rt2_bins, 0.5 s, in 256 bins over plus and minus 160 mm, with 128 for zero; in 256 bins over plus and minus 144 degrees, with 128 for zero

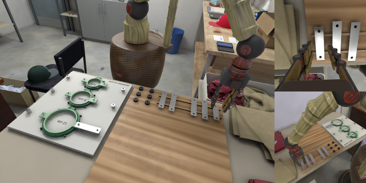R 179 612 65, 1 0 -100, 35 -94 1, 38. Base. Camera 832 615 559, -62 -45 -64, -61 79 4

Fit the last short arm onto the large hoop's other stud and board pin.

0 127 129 124 128 128 128 181 128 128 128
